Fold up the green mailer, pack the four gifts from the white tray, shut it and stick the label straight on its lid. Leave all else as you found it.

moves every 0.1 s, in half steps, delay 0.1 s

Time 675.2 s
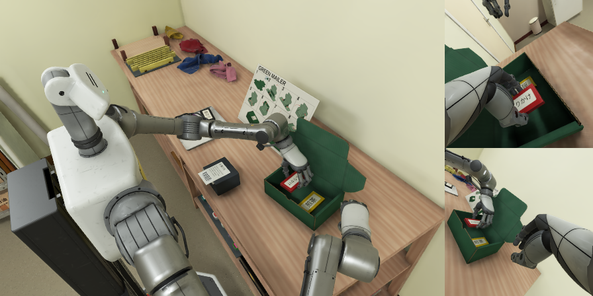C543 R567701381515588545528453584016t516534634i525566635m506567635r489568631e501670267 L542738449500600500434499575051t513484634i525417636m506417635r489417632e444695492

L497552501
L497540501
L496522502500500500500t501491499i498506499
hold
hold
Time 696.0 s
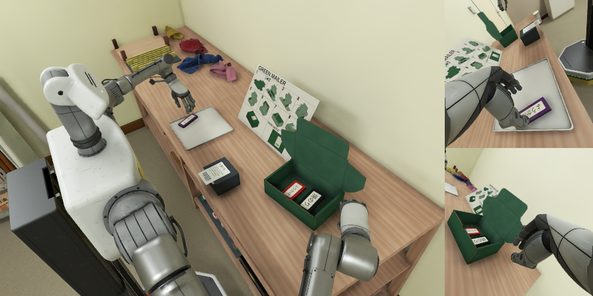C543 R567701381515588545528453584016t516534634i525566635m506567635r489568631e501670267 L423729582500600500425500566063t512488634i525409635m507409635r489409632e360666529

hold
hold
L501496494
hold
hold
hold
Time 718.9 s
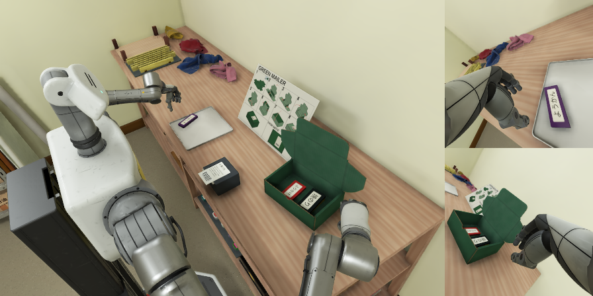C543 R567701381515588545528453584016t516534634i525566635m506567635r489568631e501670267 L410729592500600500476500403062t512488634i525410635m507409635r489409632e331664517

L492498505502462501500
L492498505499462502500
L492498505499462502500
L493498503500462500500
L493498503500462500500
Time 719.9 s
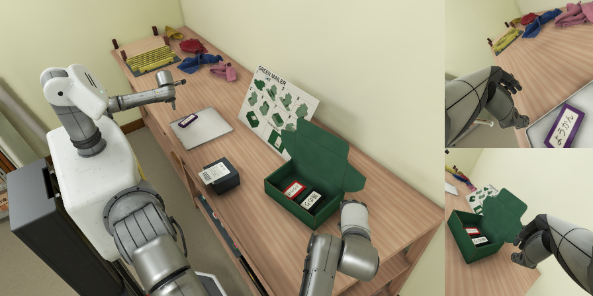C543 R567701381515588545528453584016t516534634i525566635m506567635r489568631e501670267 L406729595500600500544500410062t512488634i525410635m507409635r489409632e345677519

L497498501500488500500
L498498499e507496504
hold
hold
hold
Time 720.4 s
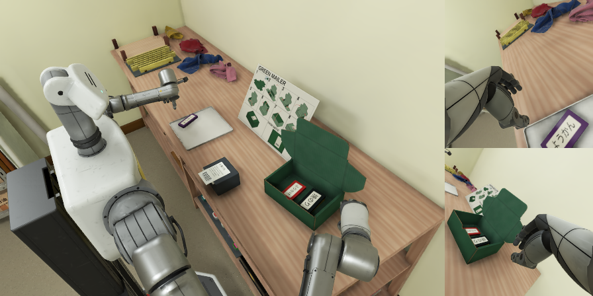C543 R567701381515588545528453584016t516534634i525566635m506567635r489568631e501670267 L406729595500600500551500414062t512488634i525410635m507409635r489409632e347677520

L500498496500516500500
L504498493500532500500
L505498491500538500500
L503498490500538500500
L505496491501538498500
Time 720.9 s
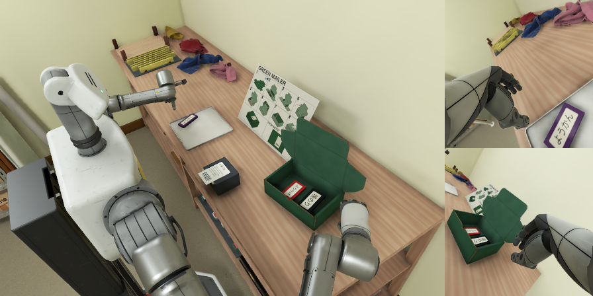C543 R567701381515588545528453584016t516534634i525566635m506567635r489568631e501670267 L407729594499600500531500405062t512488634i525410635m507409635r489409632e341674519

L504498493501538498500
L506498494501538498500e473474495
L505498491500538500500
L505498491500538500500
L505498491500538500500
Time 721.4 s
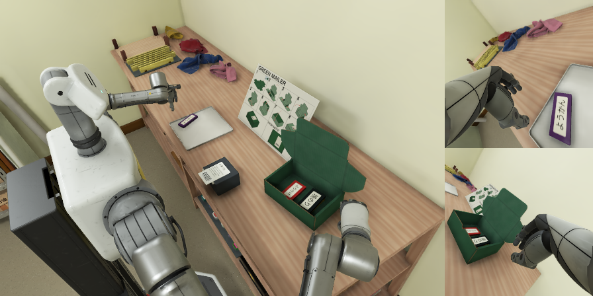C543 R567701381515588545528453584016t516534634i525566635m506567635r489568631e501670267 L409729593499600500497500400062t512488634i525410635m507409635r489409632e334667517

L505496491499538497500
L504496493499538497500
L504498493500538500500
L504498493500538500500
L505498491500538500500
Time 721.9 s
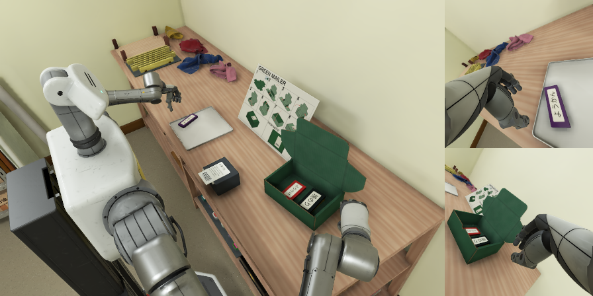C543 R567701381515588545528453584016t516534634i525566635m506567635r489568631e501670267 L411729591499600500462500407062t512488634i525410635m507409635r489409632e330660517

L505496491501538498500
L505498491499538497500
L505498491498538499500
L504496493500538500500
L504496493500538500500
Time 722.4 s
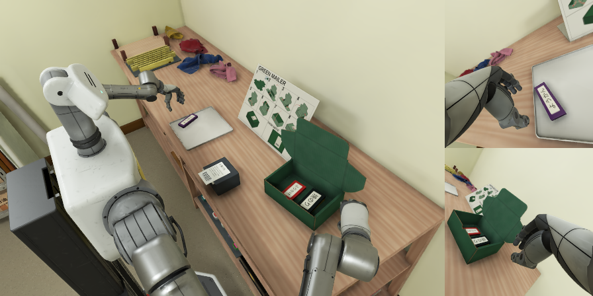C543 R567701381515588545528453584016t516534634i525566635m506567635r489568631e501670267 L412729589500600500433500426062t512488634i525410635m507409635r489409632e329650519

L505498491500538500500
L505498491500538500500
L504498493500538500500
L505496491500538500500
L505496491500538500500
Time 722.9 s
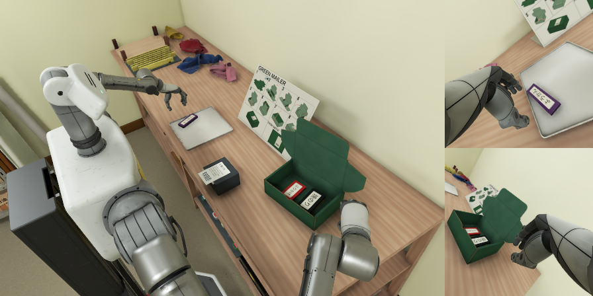C543 R567701381515588545528453584016t516534634i525566635m506567635r489568631e501670267 L414729588500600501412500453062t512488634i525410635m507409635r489409632e334641523

L506498490498538499500
L506496490498540499500
L505498491500540500500
L505498491500538500500
L505498491499538502500
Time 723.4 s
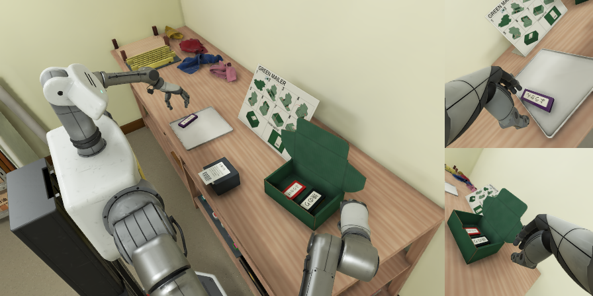C543 R567701381515588545528453584016t516534634i525566635m506567635r489568631e501670267 L416729586500600501401500487062t512488634i525410635m507409635r489409632e337650523

L505498491499538502500
L505498491500538500500
L505498491500538500500
L504498493500538500500
L506498494500538500500
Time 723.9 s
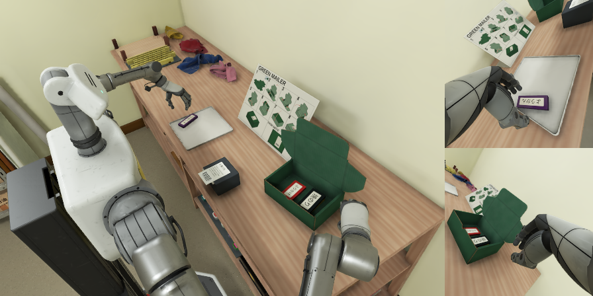C543 R567701381515588545528453584016t516534634i525566635m506567635r489568631e501670267 L418729584500600500402500522062t512488634i525410635m507409635r489409632e344658526

L507498492500538500500
L505498491499538502500
L505496491501538503500
L505496491500536500500
L504498493500532500500
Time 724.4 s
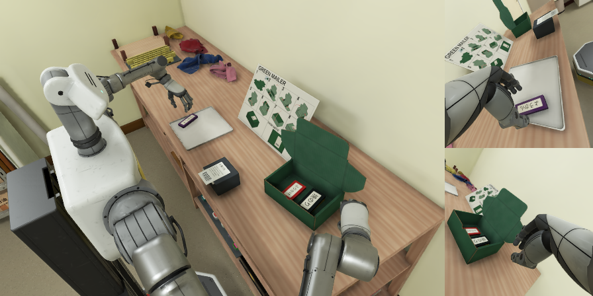C543 R567701381515588545528453584016t516534634i525566635m506567635r489568631e501670267 L419729583500600500416500554062t512488634i525410635m507409635r489409632e354662529

L503498495500522500500
hold
L499498497500502500500
hold
hold
hold
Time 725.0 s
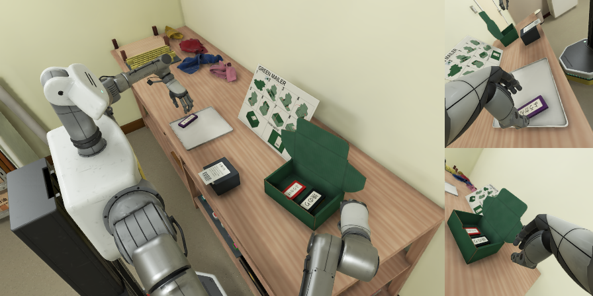C543 R567701381515588545528453584016t516534634i525566635m506567635r489568631e501670267 L420729582501600500424501565062t512488634i525410635m507409635r489409632e358663530

L497496501502486501500e488490500
L493496503500470500500
L491496504500462500500
L491498504500460500500
L491498504500462500500
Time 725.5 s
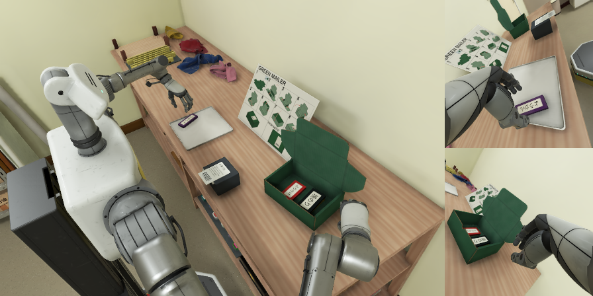C543 R567701381515588545528453584016t516534634i525566635m506567635r489568631e501670267 L419729583500600500410500544062t512488634i525410635m507409635r489409632e350660528

L493498503501462498500
L492498505501462498500
L492498505500462500500
L491498504500462500500e472474492
L491498504501462498500
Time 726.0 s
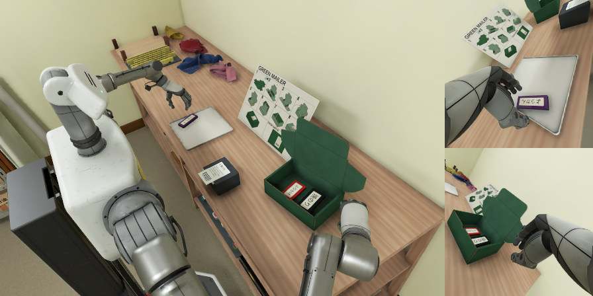C543 R567701381515588545528453584016t516534634i525566635m506567635r489568631e501670267 L417729585499600500401500511062t512488634i525410635m507409635r489409632e341655525

L491498504501462498500
L493498503500462500500
L493498503502462501500
L492498505502462501500
L491496504501462498500
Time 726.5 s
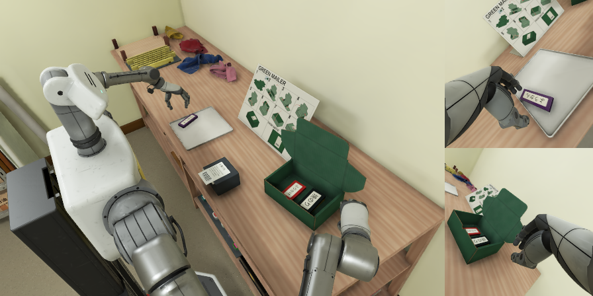C543 R567701381515588545528453584016t516534634i525566635m506567635r489568631e501670267 L415729587499600500403499476062t512488634i525410635m507409635r489409632e336646523

L491496504501462498500
L491498504500462500500
L493498503500462500500
L493498503500462500500
L493498503501462498500
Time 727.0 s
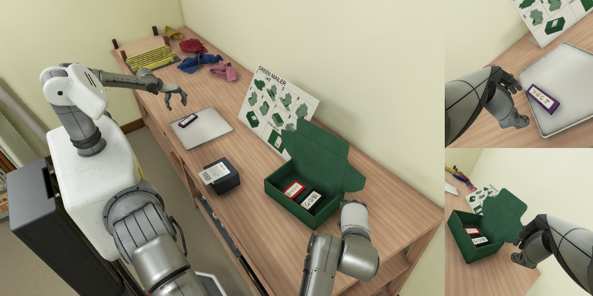C543 R567701381515588545528453584016t516534634i525566635m506567635r489568631e501670267 L414729588499600500417499445062t512488634i525410635m507409635r489409632e334639523

L492500502501462498500
L492498505501462498500e486540489
L492498505500460500500e488544488
L492498505500460500500e493544491
L492500505502462501500
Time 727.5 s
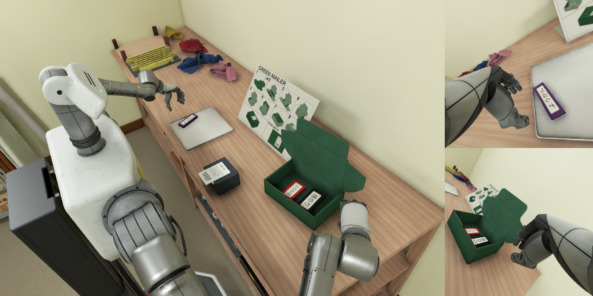C543 R567701381515588545528453584016t516534634i525566635m506567635r489568631e501670267 L412729590500600499441499419062t512488634i525410636m507409635r489409632e330648519

L491498507502462501500
L492496505502462501500
L493498503500462500500
L493498503500462500500
L492498505500462500500
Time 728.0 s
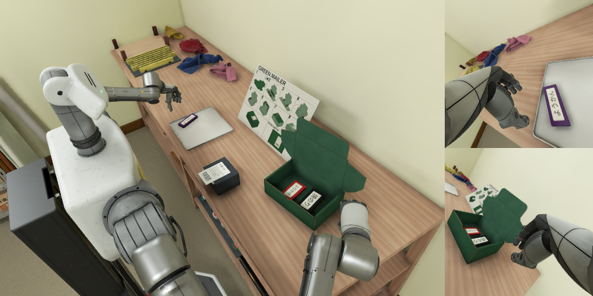C543 R567701381515588545528453584016t516534634i525566635m506567635r489568631e501670267 L410729592500600500472500404062t512488634i525410635m507409635r489409632e331658518

L492498505500462500500
L492498505502462501500
L493500503502464501500
L493498503500464500500
L492498505500462500500
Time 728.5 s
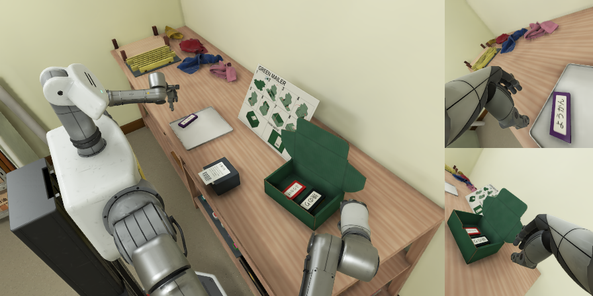C543 R567701381515588545528453584016t516534634i525566635m506567635r489568631e501670267 L408729593500600500506500400062t512488634i525410635m507409635r489409632e335665519

L492498505499462502500
L492498505499462502500
L492498505502462501500
L493498503502464501500e532516510
L493498503500470500500
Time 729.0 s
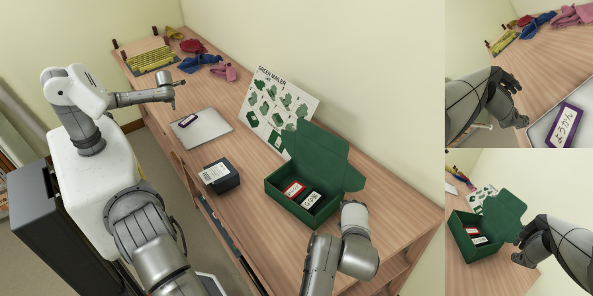C543 R567701381515588545528453584016t516534634i525566635m506567635r489568631e501670267 L407729595500600500540500408062t512488634i525410635m507409635r489409632e343671521

L495498501500480500500
L496498500500488500500
hold
hold
hold
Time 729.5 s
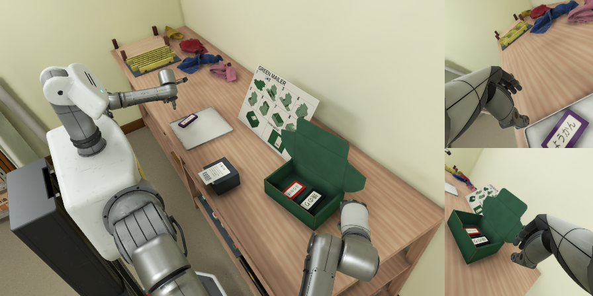C543 R567701381515588545528453584016t516534634i525566635m506567635r489568631e501670267 L406729595500600500550500413062t512488634i525410635m507409635r489409632e345672521

L503498495500516500500
L506498494500532500500
L505498491500538500500
L505498491500538500500
L502498492500538500500
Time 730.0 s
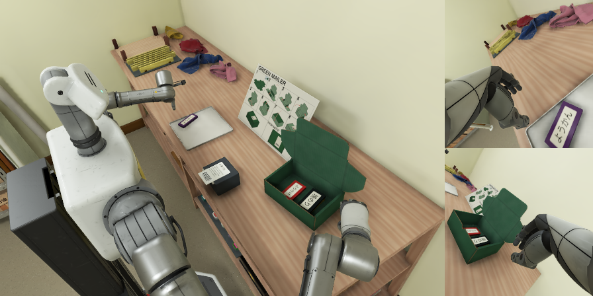C543 R567701381515588545528453584016t516534634i525566635m506567635r489568631e501670267 L407729594500600500527500404062t512488634i525410635m507409635r489409632e340669520

L505498491500538500500
L505498491501538498500e474470496
L505498491501538498500e477474496
L505498491500538500500e480476495
L505496491500538500500e483476497
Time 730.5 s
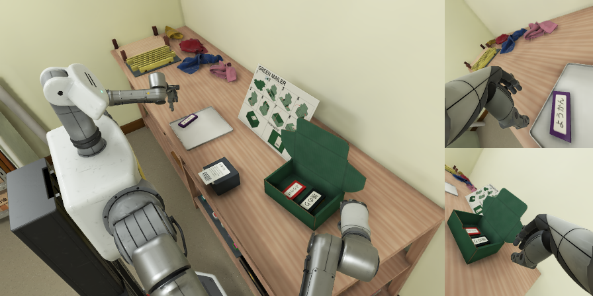C543 R567701381515588545528453584016t516534634i525566635m506567635r489568631e501670267 L409729592499600500492500400062t512488634i525410635m507409635r489409632e333662519

L504496493499536497500e485474498
L504498493499536497500
L504498493500538500500
L504498493500538500500
L505498491500538500500
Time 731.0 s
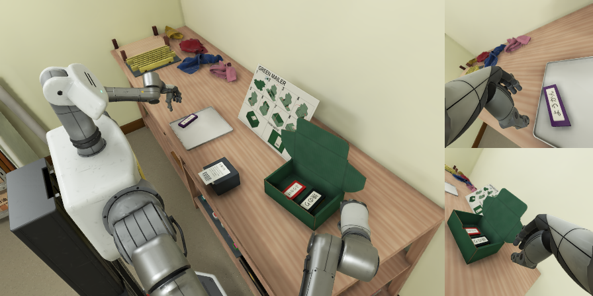C543 R567701381515588545528453584016t516534634i525566635m506567635r489568631e501670267 L411729591499600500459500409062t512488634i525410635m507409635r489409632e330655518

L505498491501538498500
L505498491498538499500
L505498491498538499500
L507496492500538500500
L505498491500536500500
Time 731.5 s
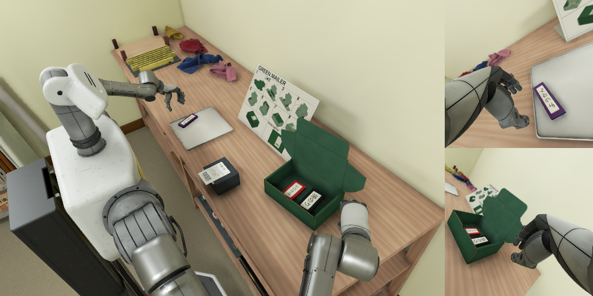C543 R567701381515588545528453584016t516534634i525566635m506567635r489568631e501670267 L413729589499600500430500429062t512488634i525410635m507409635r489409632e331644521

L505496491500536500500
L504496493500538500500
L504496493500538500500
L504496493500538500500
L505496491498538499500
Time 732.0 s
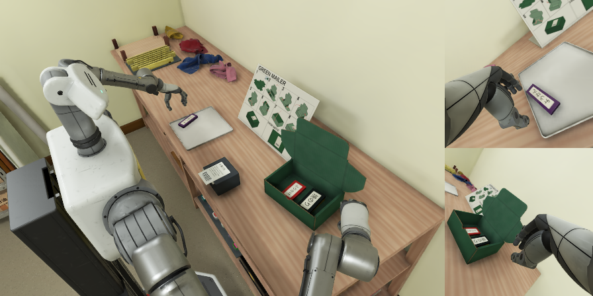C543 R567701381515588545528453584016t516534634i525566635m506567635r489568631e501670267 L414729588499600501410500456062t512488634i525410635m507409635r489409632e336636524

L506498490498538499500
L506498490500538500500
L505498491500538500500
L505498491500538500500
L505498491500538500500
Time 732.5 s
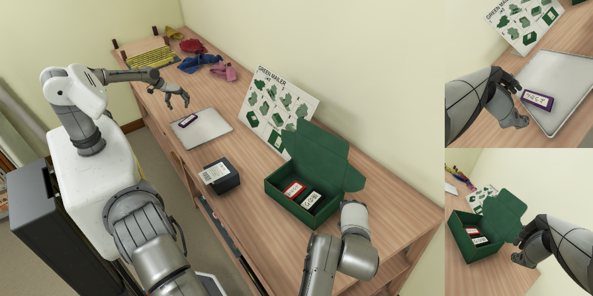C543 R567701381515588545528453584016t516534634i525566635m506567635r489568631e501670267 L416729586500600501401500489062t512488634i525410635m507409635r489409632e338646524

L505498491499538502500
L505496491500538500500
L505498491500538500500
L505498491500538500500e536520514
L507498492499538502500e542518516
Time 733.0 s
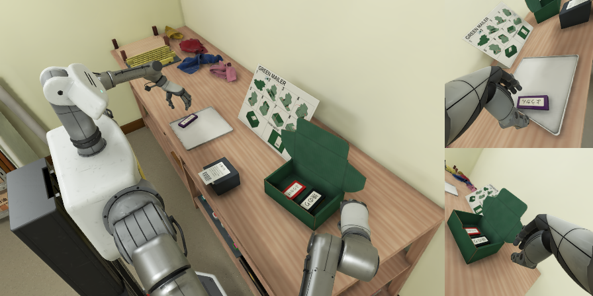C543 R567701381515588545528453584016t516534634i525566635m506567635r489568631e501670267 L418729584501600500403500524062t512488634i525410635m507409635r489409632e344654527

L507496492499538502500
L505498491500538500500
L505498491500536500500
L504498493500534500500
L504498493499530502500
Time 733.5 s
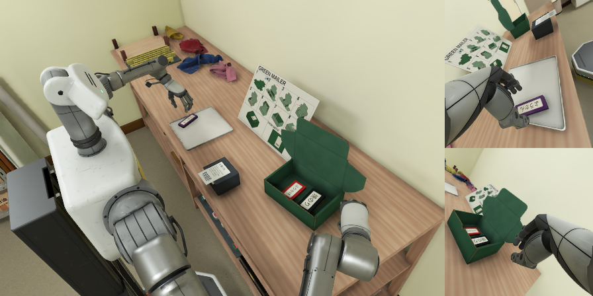C543 R567701381515588545528453584016t516534634i525566635m506567635r489568631e501670267 L420729583501600500416501555062t512488634i525410635m507409635r489409632e354659529

L501498494499522502500
L500498496500512500500
L499498497502504501500
hold
hold
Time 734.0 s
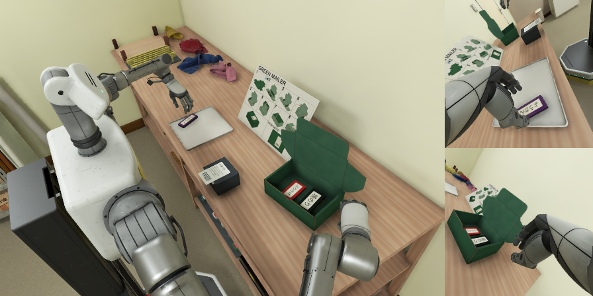C543 R567701381515588545528453584016t516534634i525566635m506567635r489568631e501670267 L420729582500600500423500564062t512488634i525410635m507409635r489409632e357660530

hold
L496496500500484500500
L493496503500468500500
L491498504500462500500
L491498504501462498500
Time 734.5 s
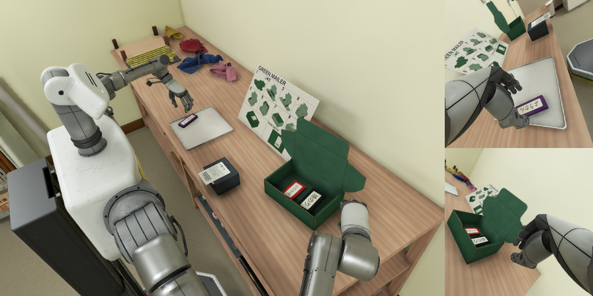C543 R567701381515588545528453584016t516534634i525566635m506567635r489568631e501670267 L419729583499600500413499549062t512488634i525410635m507409635r489409632e352658529

L491498504501462498500
L492498502500462500500e467476492
L492496505500462500500
L492496505501462498500
L493498503501462498500
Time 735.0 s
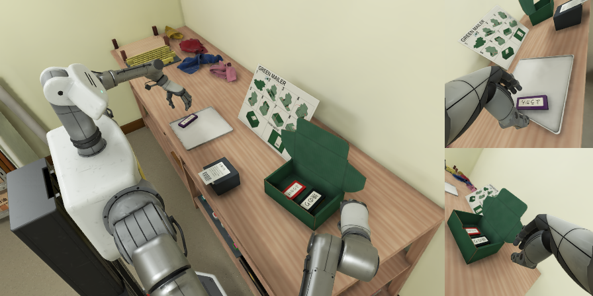C543 R567701381515588545528453584016t516534634i525566635m506567635r489568631e501670267 L417729585499600500401499516062t512488634i525410635m507409635r489409632e343652526

L492498502501462498500
L491498504501462498500
L490498505500462500500
L492498505500462500500
L493498503502462501500
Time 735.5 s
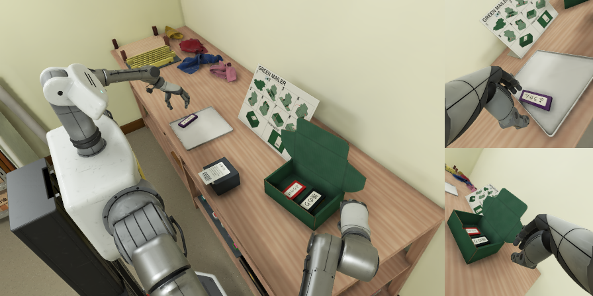C543 R567701381515588545528453584016t516534634i525566635m506567635r489568631e501670267 L415729587500600500402500481062t512488634i525410635m507409635r489409632e337644524

L491498504502462501500
L492496505501462498500
L491498504501462498500
L491498504500462500500
L493498503500462500500
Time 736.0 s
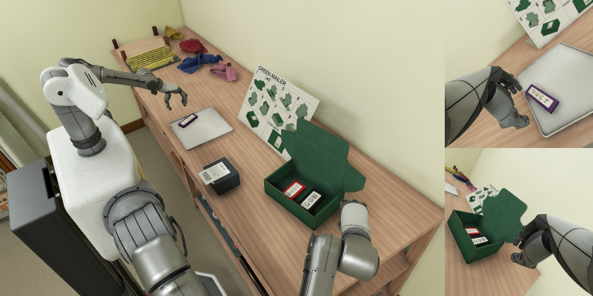C543 R567701381515588545528453584016t516534634i525566635m506567635r489568631e501670267 L413729588499600500414499449062t512488634i525410635m507409635r489409632e337634524

L493498503501462498500e486510492
L493498503501462498500
L492498505501462498500
L492496505501460498500
L491500504500460500500
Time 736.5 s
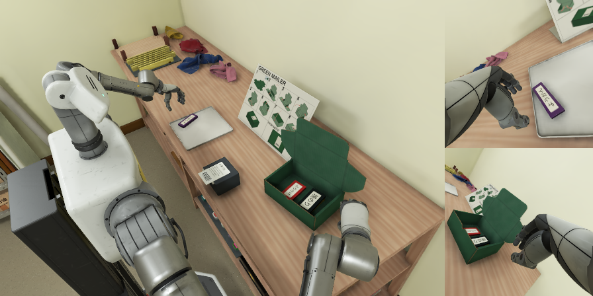C543 R567701381515588545528453584016t516534634i525566635m506567635r489568631e501671267 L412729589500600500437500423062t512488634i525410635m507409635r489409632e332640522

L491498507500462500500
L492498505502462501500
L492496505502462501500
L493498503500462500500
L492498505500462500500
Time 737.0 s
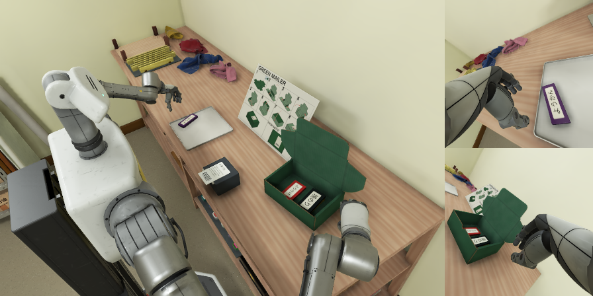C543 R567701381515588545528453584016t516534634i525566635m506567635r489568631e501671267 L410729591500600500467500406062t512488634i525410635m507409635r489409632e331650520

L492498505500462500500
L492498505502462501500
L493498503502462501500
L492500502500464500500
L491498504500464500500
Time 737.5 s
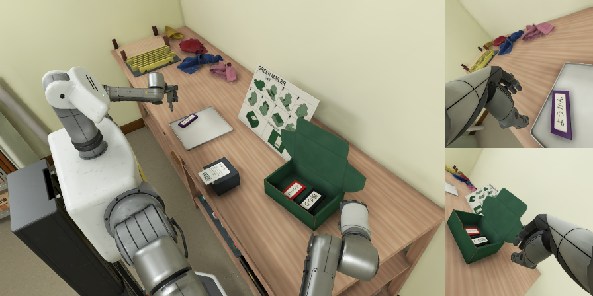C543 R567701381515588545528453584016t516534634i525566635m506567635r489568631e501671267 L408729593500600500501500400062t512488634i525410635m507409635r489409632e334657521

L492498505500462500500
L492498505502462501500
L492498505499462502500
L492498505499462502500e534522506
L493498503500464500500e532520505
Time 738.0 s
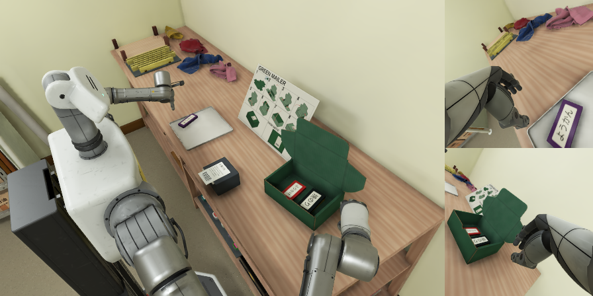C543 R567701381515588545528453584016t516534634i525566635m506567635r489568631e501671267 L406729595500600499536499407062t512488634i525410635m507409635r489409632e340664522

L493498503502468501500
L495500501501478503500
L497496501500490500500
hold
L497498498500500500500
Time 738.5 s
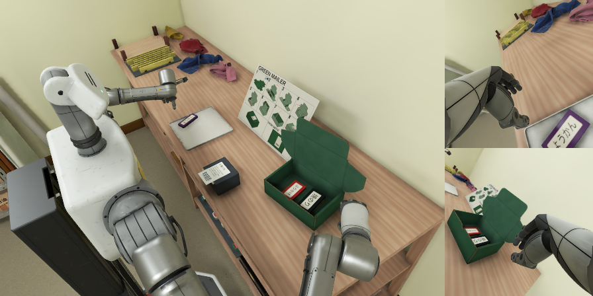C543 R567701381515588545528453584016t516534634i525566635m506567635r489568631e501670267 L405729595500600500551500414062t512488634i525410635m507409635r489409632e344667523

hold
hold
L502498497500516500500
L504498493500532500500
L505498491500538500500
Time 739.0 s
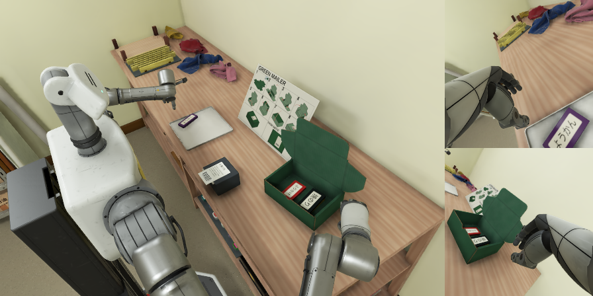C543 R567701381515588545528453584016t516534634i525566635m506567635r489568631e501670267 L406729595500600500541500409062t512488634i525410635m507409635r489409632e342665523

L505498491500538500500
L505498491501538498500e474468496
L505498491501540498500e474472493
L505496491500538500500e478474494
L505496491500538500500
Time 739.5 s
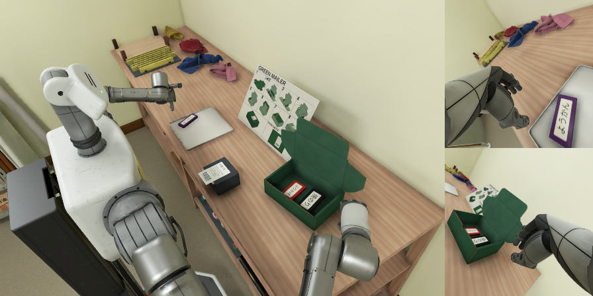C543 R567701381515588545528453584016t516534634i525566635m506567635r489568631e501670267 L408729593499600500507500400062t512488634i525410636m507409635r489409632e335658521

L505498491499538497500
L505498491499538497500
L505496491500538500500
L505498491500538500500
L504498493501538498500
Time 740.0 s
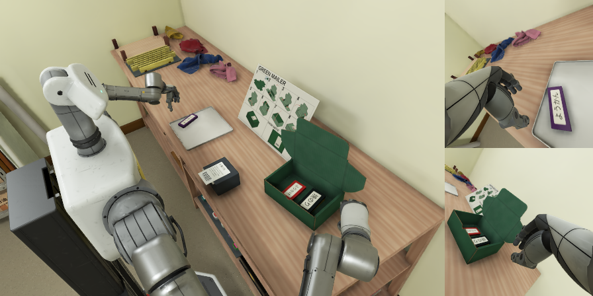C543 R567701381515588545528453584016t516534634i525566635m506567635r489568631e501670267 L410729591499600500472500404062t512488634i525410636m507409635r489409632e331651520

L504498493501538498500
L505496491500538500500
L505496491498538499500
L505498491498540499500
L505500491500538500500
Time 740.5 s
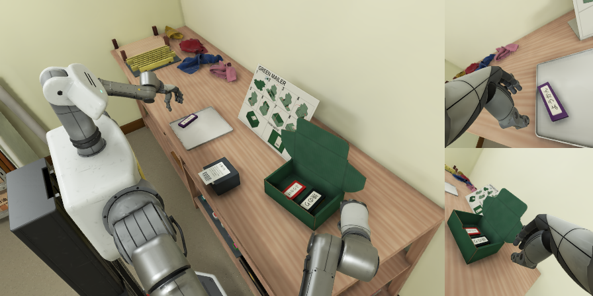C543 R567701381515588545528453584016t516534634i525566635m506567635r489568631e501670267 L411729590499600500440499420062t512488634i525410635m507409635r489409632e331643521

L505498491500538500500
L505496491500538500500
L505496491500538500500
L504496493500538500500
L504496493500538500500
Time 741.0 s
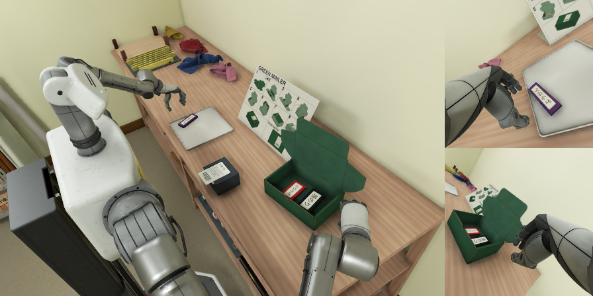C543 R567701381515588545528453584016t516534634i525566635m506567635r489568631e501670267 L413729588499600500416500445062t512488634i525410635m507409635r489409632e337632524

L505496491500538500500
L506498490498540499500
L506498490498540499500
L506498490498540499500
L506498490500540500500
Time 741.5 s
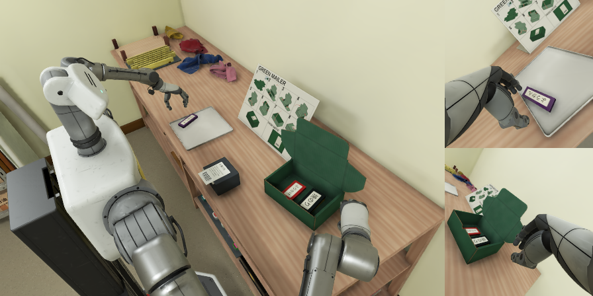C543 R567701381515588545528453584016t516534634i525566635m506567635r489568631e501670267 L415729587500600500403500477062t512488634i525410635m507409635r489409632e339637525

L506498490500540500500
L505496491499538502500
L505496491499538502500
L507498492500538500500
L505500491500538500500
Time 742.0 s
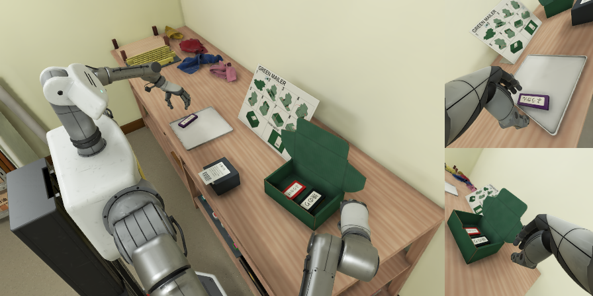C543 R567701381515588545528453584016t516534634i525566635m506567635r489568631e501670267 L417729585500600500401500513062t512488634i525410635m507409635r489409632e342648526

L505498491500538500500
L505496491500538500500
L507498492500538500500
L507498492500538500500
L508498491499538502500e544514512
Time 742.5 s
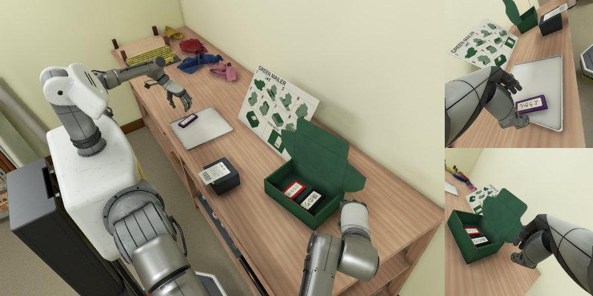C543 R567701381515588545528453584016t516534634i525566635m506567635r489568631e501670267 L418729583501600500411501546062t512488634i525410635m507409635r489409632e350655529

L505498491499536502500
L504496493502532501500
L501498494502522501500
L500498496500512500500
hold
